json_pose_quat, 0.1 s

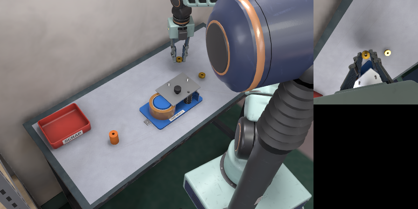R 611 -131 90, -1 -1 -100, -35 -94 1, 27. Base. Camera -235 428 997, 56 -30 -77, -47 -88 0
{"arm": {"position": [0.611, -0.131, 0.090], "rotation": [0.004, 0.984, -0.177, -0.004], "gripper": 0.027}, "base": [0.000, 0.000, 0.000]}

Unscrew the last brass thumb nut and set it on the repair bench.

{"arm": {"position": [0.616, -0.135, 0.045], "rotation": [0.004, 0.966, -0.260, 0.002], "gripper": 0.017}}
